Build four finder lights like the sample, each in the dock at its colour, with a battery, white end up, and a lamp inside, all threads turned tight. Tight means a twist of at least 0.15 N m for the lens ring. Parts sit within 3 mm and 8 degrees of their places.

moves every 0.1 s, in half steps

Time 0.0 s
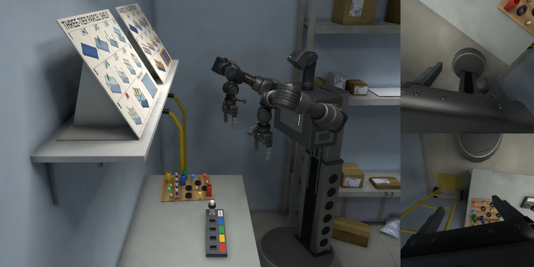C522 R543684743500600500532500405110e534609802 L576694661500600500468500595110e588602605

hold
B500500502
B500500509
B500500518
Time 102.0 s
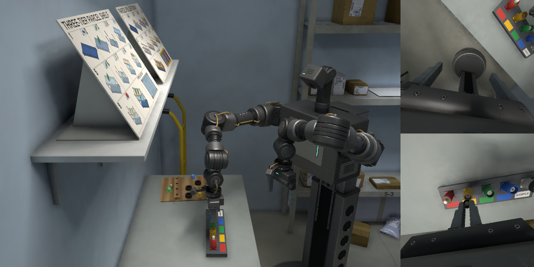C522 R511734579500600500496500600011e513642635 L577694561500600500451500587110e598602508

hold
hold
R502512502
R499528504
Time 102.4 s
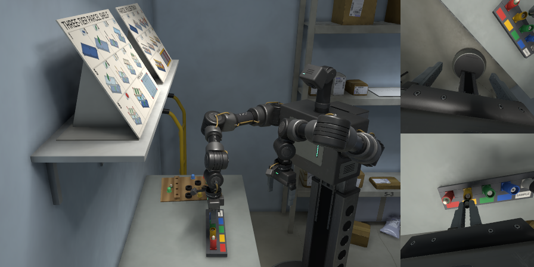C522 R511736579500600500496500600011e513642635 L577694561500600500451500587110e598602508

R499540506
R497542504
R500536500
R502528498
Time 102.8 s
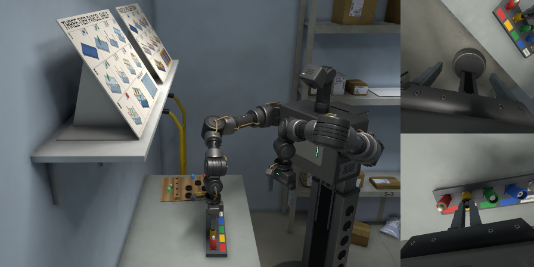C522 R511743579500600500496500600011e513648635 L577694561500600500451500587110e598602508

hold
R500506502
hold
hold
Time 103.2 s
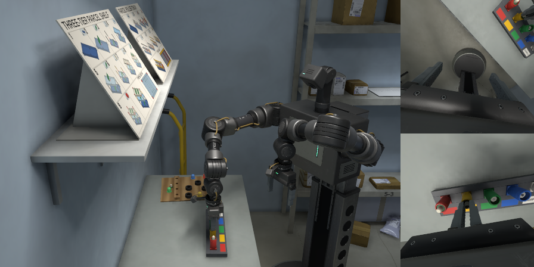C522 R511745580500600500496500600011e513649635 L577694561500600500451500587110e598602508

hold
R500500500500500500517
hold
hold
hold
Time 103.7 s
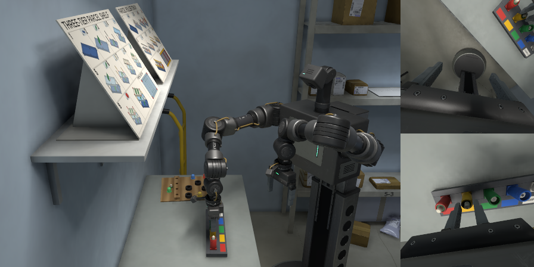C522 R511745580500600500496500600028e513649635 L577694561500600500451500587110e598602508

R500492500
R500476500
R499462514
R501456537
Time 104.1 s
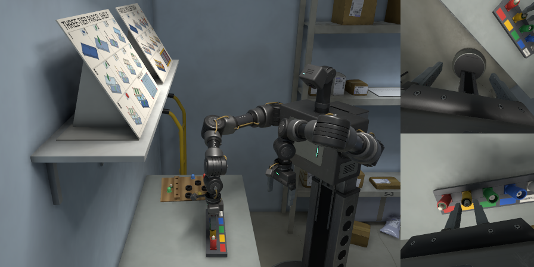C522 R510741580500600500496500600028e512646636 L577694561500600500451500587110e598602508

R500460569
R498472599
R498484620
R500494624e469484616
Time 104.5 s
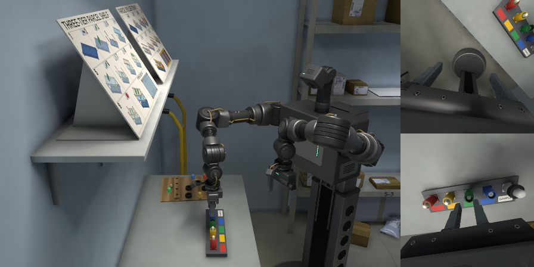C522 R510735597500600499496501600028e506642653 L577694561500600500451500587110e598602508

R499498626
R500500624
R499500626
R499500626
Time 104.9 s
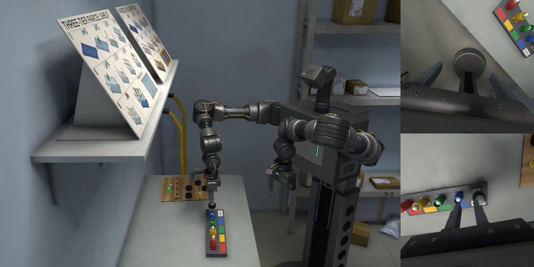C522 R510735622500600499496501600028e502640677 L577694561500600500451500587110e598602508

R497500626
R497500626
R500506624e523498618
R500514624
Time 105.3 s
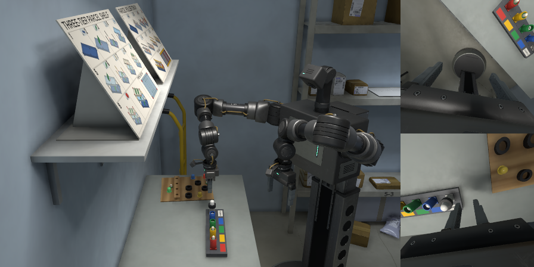C522 R510735647500600499496501600028e505640702 L577694561500600500451500587110e598602508

R498522620
R498526622
R500528622
R500528622
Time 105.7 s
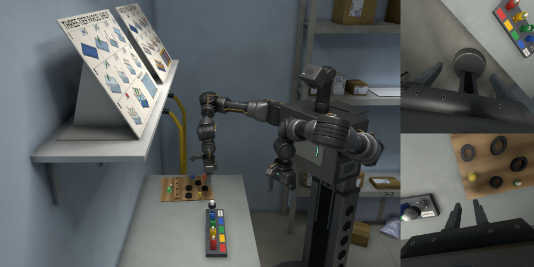C522 R509740671500600499496501600028e513644725 L577694561500600500451500587110e598602508

R498528622
R498528620
R499532618
R498534609
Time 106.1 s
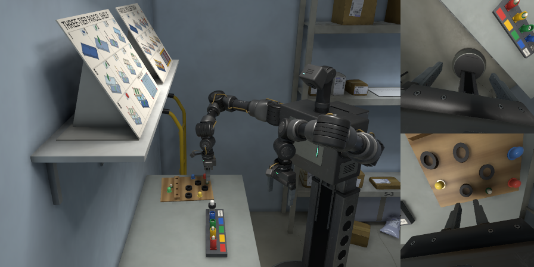C522 R509746695500600499496501600028e528648745 L577694561500600500451500587110e598602508

R500534587
R500532557
R499522528
R498510510
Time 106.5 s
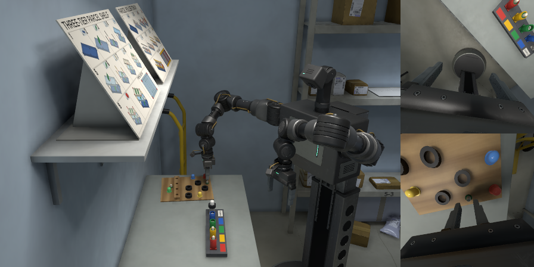C522 R509752708500600499496501600028e535650752 L577694561500600500451500587110e598602508

hold
hold
hold
R500500500
R500502500
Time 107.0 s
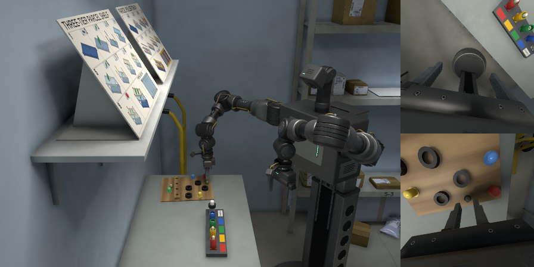C522 R509752708500600500496500600028e535650752 L577694561500600500451500587110e598602508

R500514500
R500528502
R500534502
R500532502
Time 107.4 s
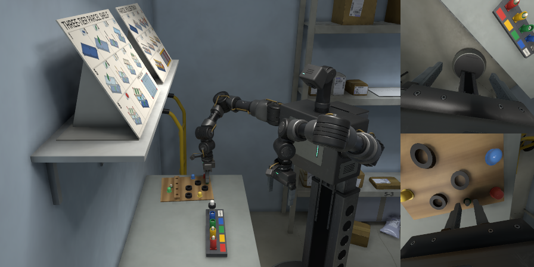C522 R509757708500600500496500600028e534651751 L577694561500600500451500587110e598602508

R500520500
hold
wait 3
R500500500500500500481
hold
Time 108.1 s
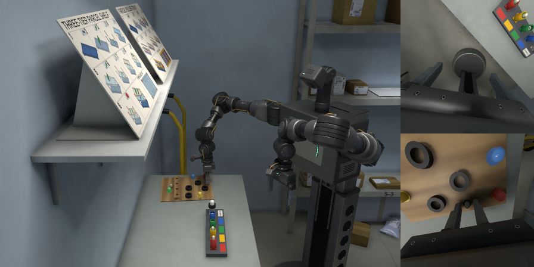C522 R509759708500600500496500600028e533651750 L577694561500600500451500587110e598602508

hold
hold
hold
hold
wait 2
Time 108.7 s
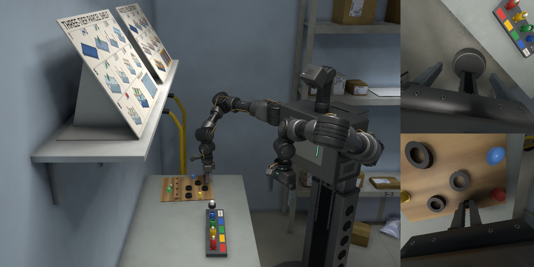C522 R509759708500600500496500600011e533652750 L577694561500600500451500587110e598602508

R500496500
R500484500
R501468496
R501452482
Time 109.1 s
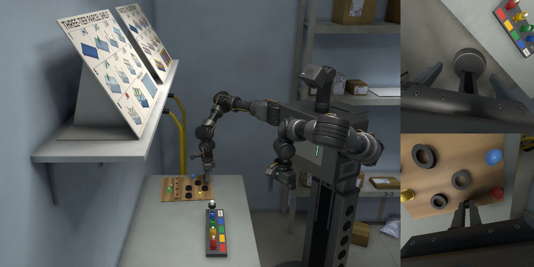C522 R509756708500600500496500600011e534651751 L577694561500600500451500587110e598602508

R503442462
R501442429
R502450403e439478444
R501458386
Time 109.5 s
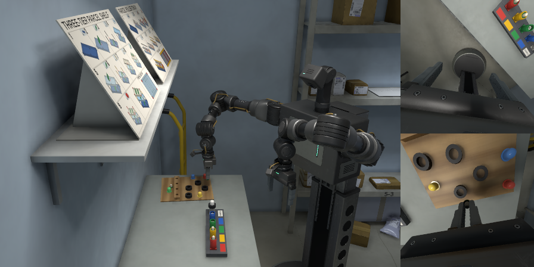C522 R509744693500600500496500600011e529648746 L577694561500600500451500587110e598602508

R501464382
R504468381
R504468379
R504468381
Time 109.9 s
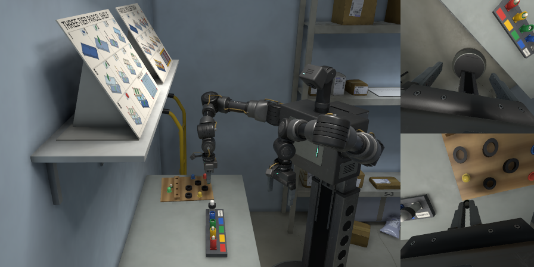C522 R509738670500600500496500600011e515644727 L577694561500600500451500587110e598602508

R504468379e446474382
R504472379
R502474378
R502484378
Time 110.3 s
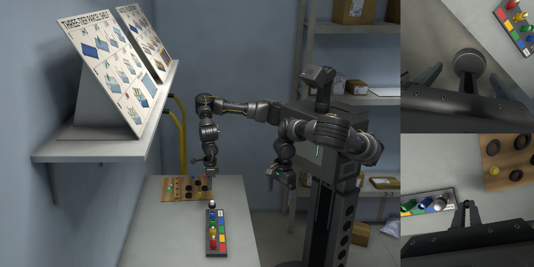C522 R510733649500600500496500600011e505640704 L577694561500600500451500587110e598602508

R502490376
R505496375
R505496375e495482373
R503496374e506472369
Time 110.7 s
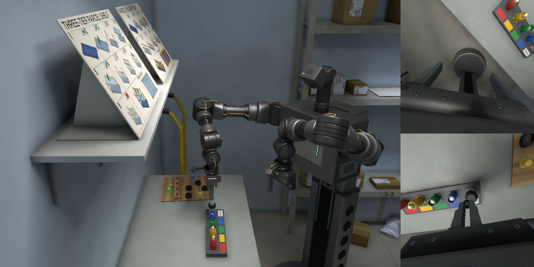C522 R511732624501600500496500600011e502639679 L577694561500600500451500587110e598602508

R500496378
R503500383
R503504395
R502514425
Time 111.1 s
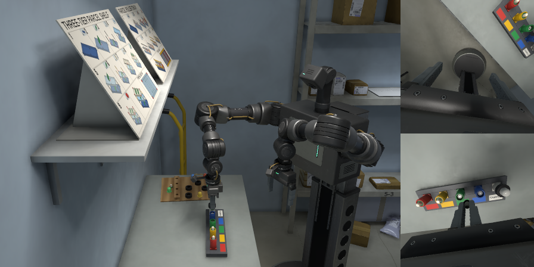C522 R511732599500600500496500600011e505637656 L577694561500600500451500587110e599602508

R500518453
R500514480
hold
hold
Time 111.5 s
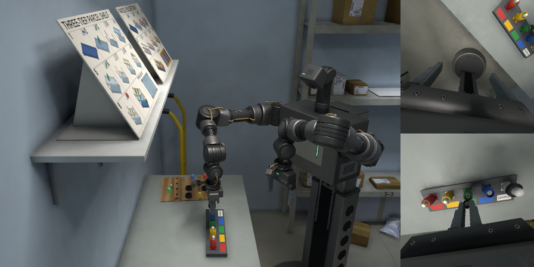C522 R511734595500600500496500600011e507640650 L577694561500600500451500587110e599602508

hold
hold
R500512502
R499526504
R499540504
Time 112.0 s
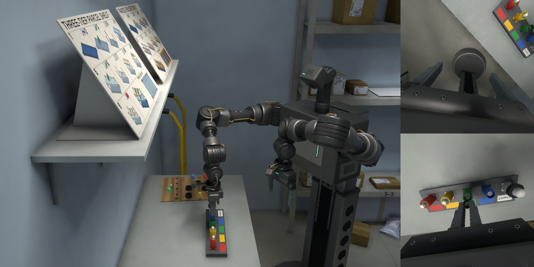C522 R511737595500600500496500600011e507641650 L577694561500600500451500587110e599602508

R500542502
R502538502
R500528500
R500514500
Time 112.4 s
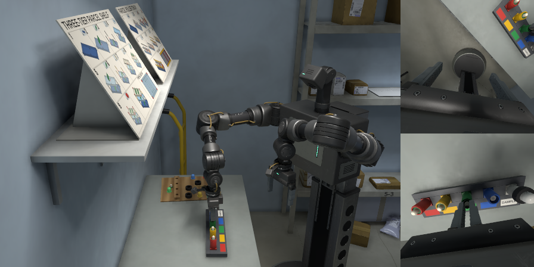C522 R511744595500600500496500600011e507647649 L577694561500600500451500587110e599602508

hold
hold
R500500500500500500517
hold
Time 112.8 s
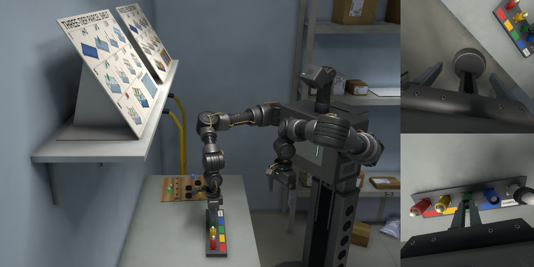C522 R511745596500600500496500600011e507647649 L577694561500600500451500587110e599602508

hold
hold
R500498500
R500484500
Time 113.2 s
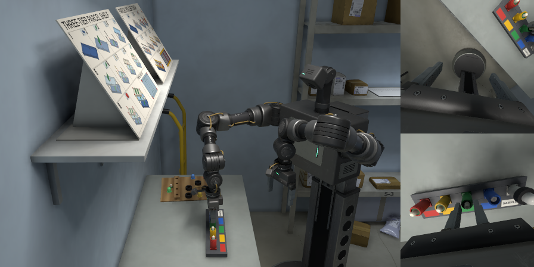C522 R511745595500600500496500600028e507647649 L577694561500600500451500587110e599602508

R499468504e499472506
R490458523
R477458547
R460466576
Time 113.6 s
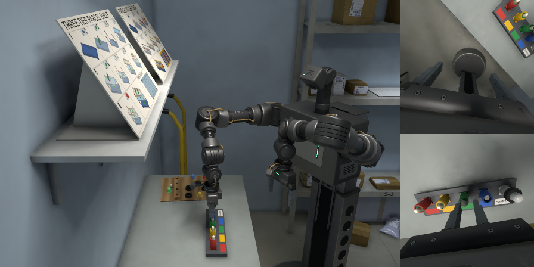C522 R510739598500600500496500600028e505641654 L577694561500600500451500587110e599602508

R450478597
R443490610
R441496609e489488602
R443500612e496488599
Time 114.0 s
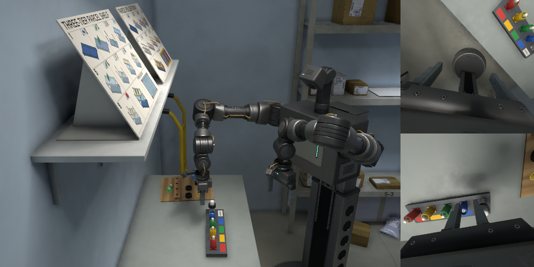C522 R498735620500600500496501600028e502638674 L577694561500600500451500587110e599602508

R443502610
R443510610
R442514607
R443522610
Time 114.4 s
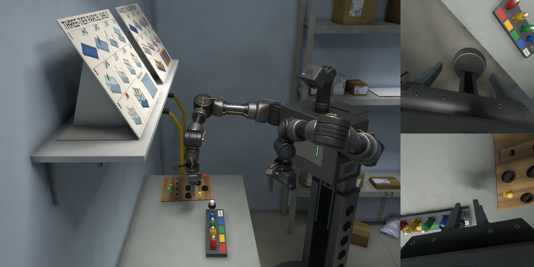C522 R487736641500600500496500600028e503638693 L577694561500600500451500587110e599602508

R443524610
R444522608e514508566
R444522608e514506555
R444522608e515512552
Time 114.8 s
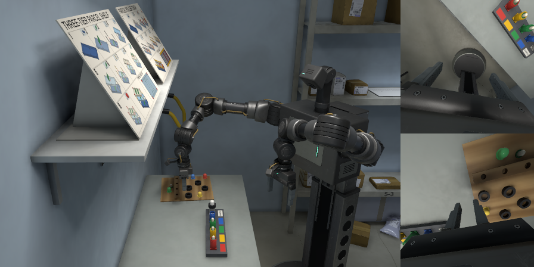C522 R477740660501600500496500600028e506640706 L577694561500600500451500587110e599602508

R443522610e515526552
R444522608
R444524608
R446528604e509532518
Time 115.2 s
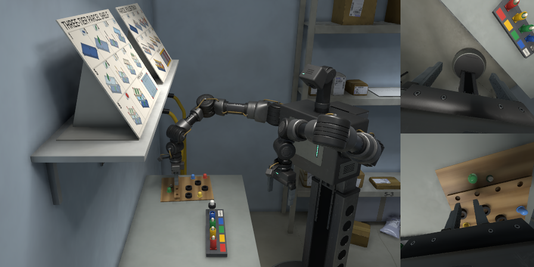C522 R464745684501600499496501600028e508645714 L577694561500600500451500587110e599602508

R453530591
R465530567
R479528539
R491518517
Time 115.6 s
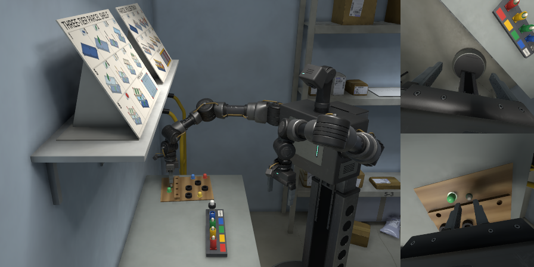C522 R457751698501600499496501600028e508651714 L577694561500600500451500587110e598602508

hold
hold
hold
hold
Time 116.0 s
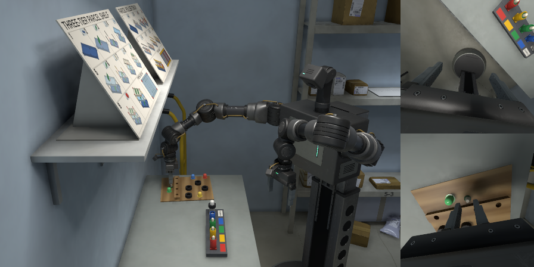C522 R457752699500600500496500600028e508652714 L577694561500600500451500587110e598602508

R500514500
R500528500
R502536500
R500530500
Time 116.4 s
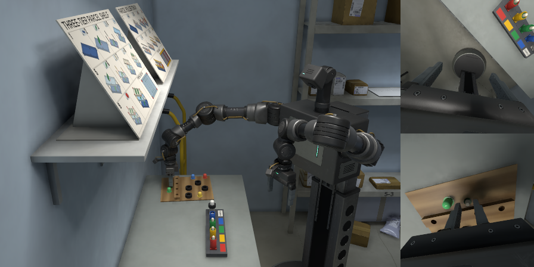C522 R457758699501600500496500600028e508654712 L577694561500600500451500587110e598602508

R500520502
hold
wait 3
R500498500500500500481
hold
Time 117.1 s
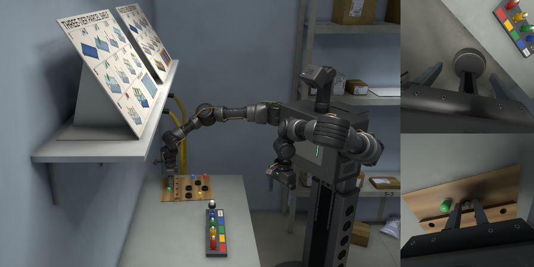C522 R457759699500600500496500600028e508656712 L577694561500600500451500587110e598602508

hold
R502500498
hold
hold
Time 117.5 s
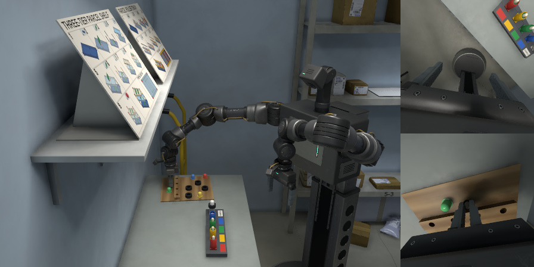C522 R457759699500600500496500600011e508656712 L577694561500600500451500587110e598602508

R500498500
R500486500
R500470500
R503450496
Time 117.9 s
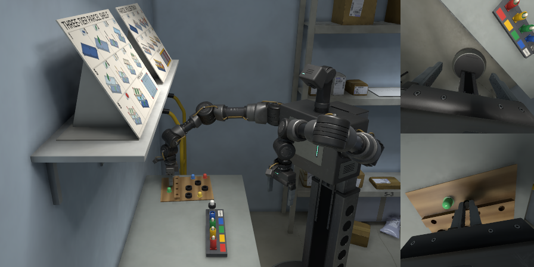C522 R457755699500600500496500600011e508654713 L577694561500600500451500587110e598602508

R508436489
R523436464
R537448440
R552460416
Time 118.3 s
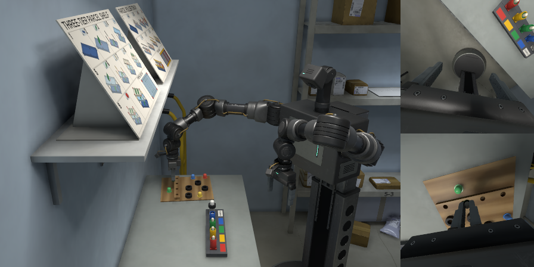C522 R461745693500600500496500600011e509647717 L577694561500600500451500587110e598602508

R558468405
R561474401e493482482 Le500502500
R563478402e490484476
R563480400e486484463
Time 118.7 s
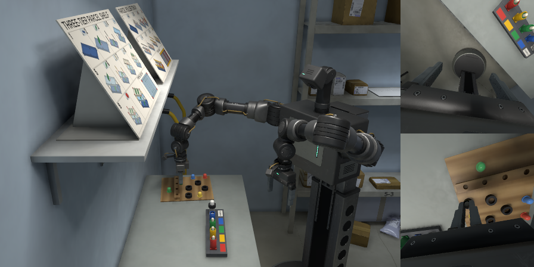C522 R472740674500600500496500600011e509643715 L577694561500600500451500587110e599603508

R563480398e484488454
R561478397e483492450
R563482400e483492440
R563480402e484492434
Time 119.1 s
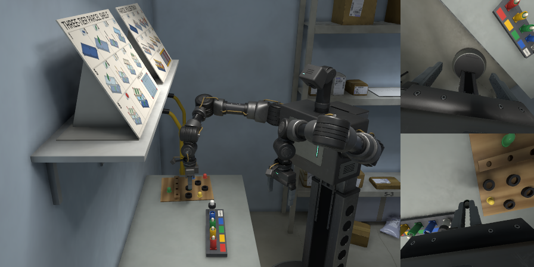C522 R486735652500600500496500600011e505641705 L577694561500600500451500587110e598603508

R561478401
R563482400e486488420
R563486400e489476406
R563492398e492480401
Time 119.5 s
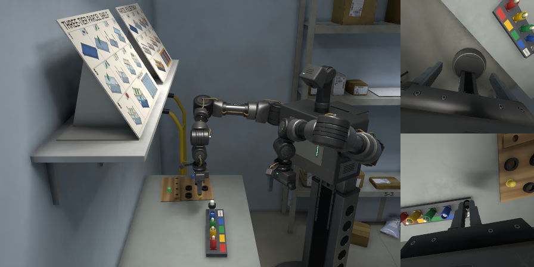C522 R497732635500600500496500600011e503638690 L577694561500600500451500587110e598602508

R563496400
R560502405
R554504416
R538512438
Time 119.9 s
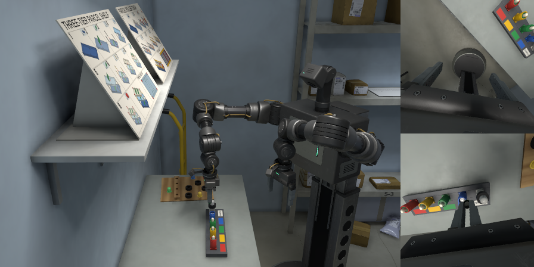C522 R508732616500600500496500600011e502638671 L577694561500600500451500587110e598602508

R523516462
R509512483
hold
R500500500
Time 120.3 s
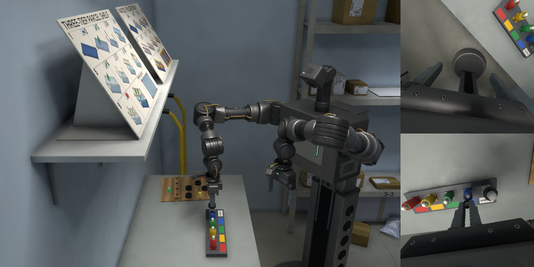C522 R511734611500600500496500600011e503640665 L577694561500600500451500587110e598602508

hold
hold
R500514502
R499528504
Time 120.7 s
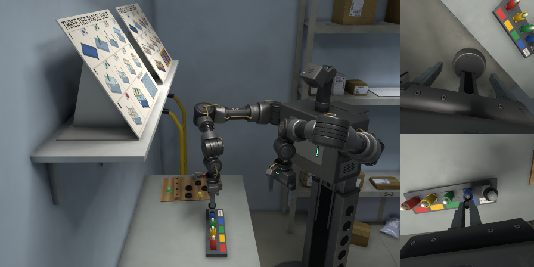C522 R512735611500600500496500600011e503641666 L577694561500600500451500587110e598602508

R501540504
R500542502
R500536500
R500528500
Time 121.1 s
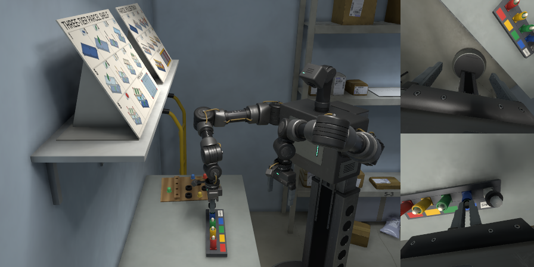C522 R512743611501600500496500600011e503646665 L577694561500600500451500587110e598602508

R500514500
hold
hold
R500502500500500500526
hold
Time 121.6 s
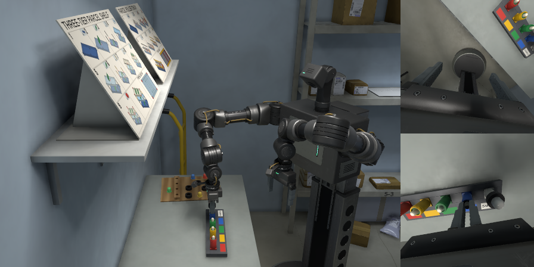C522 R511745611500600500496500600011e503648665 L577694561500600500451500587110e598602508

hold
hold
hold
hold
R502492500
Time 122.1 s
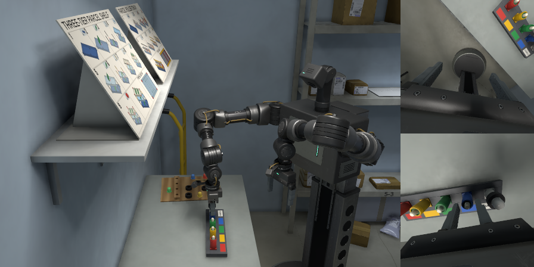C522 R511745611500600500496500600037e503648665 L577694561500600500451500587110e598602508

R502478500e498476500
R499460504e499466504 Le504500501
R499444508
R499446528
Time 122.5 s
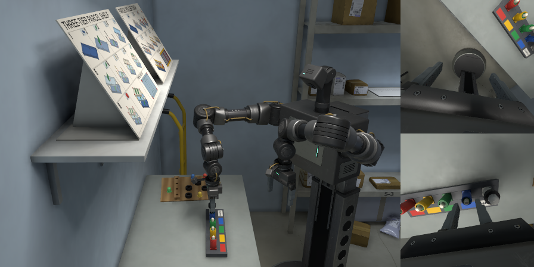C522 R511738612500600500496500600037e503642666 L577694561500600500451500587110e598602508

R498458555
R496480587
R495496607
R495506617
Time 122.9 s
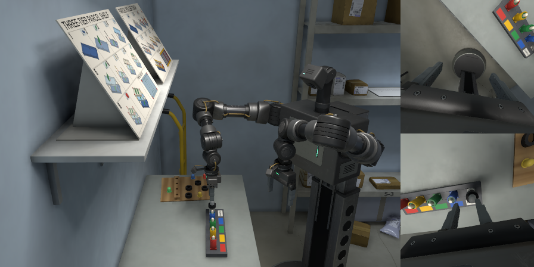C522 R511733627500600500496500600037e502639681 L577694561500600500451500587110e598602508

R494510619e512502614
R495512617e518500611
R495514617e526508615
R495516615e532514612
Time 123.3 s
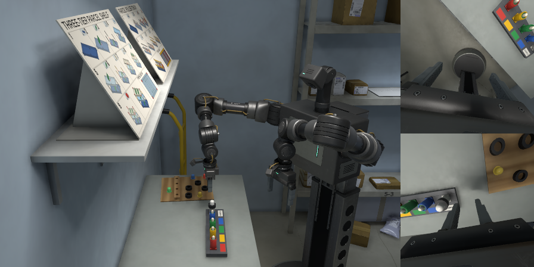C522 R510735647500600500496500600037e505640704 L577694561500600500451500587110e598602508

R494518619e542516617
R495518617e547512608
R495518617
R495518617
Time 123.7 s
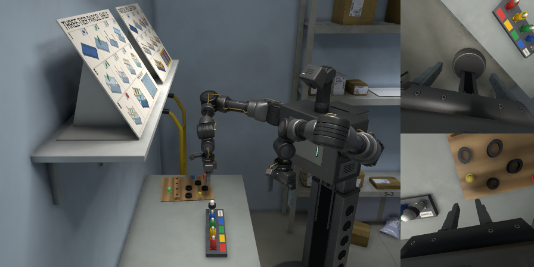C522 R508739673500600499496501600037e514642727 L577694561500600500451500587110e598602508

R495520617
R495520617
R495518617
R495518617
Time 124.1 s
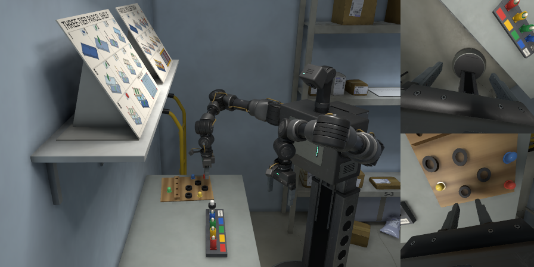C522 R507742693500600499496501600037e529646746 L577694561500600500451500587110e598602508

R495520617
R496522611
R495526603
R497526583
